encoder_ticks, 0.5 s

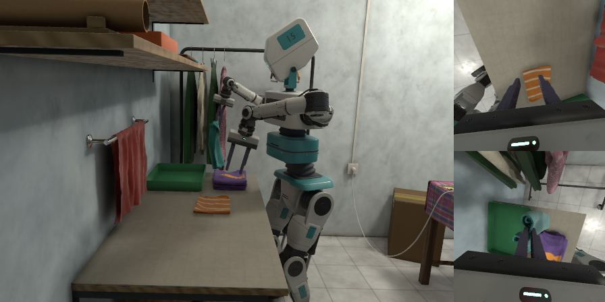R joints 103 115 -73 124 -89 106 118, 255 -539 1068, 21 -16 -96, -90 35 -26, 8. L joints 112 53 -114 123 -89 64 136, 422 163 955, 19 -19 -96, 90 -37 25, 50. Torso joints 373. Base. Camera 997 1556 1349, -35 -91 -20, -93 36 3
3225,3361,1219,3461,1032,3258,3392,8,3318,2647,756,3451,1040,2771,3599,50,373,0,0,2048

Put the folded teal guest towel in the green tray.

3156,3387,1209,3470,1027,3183,3386,5,3315,2647,754,3451,1036,2768,3600,50,375,0,0,2048
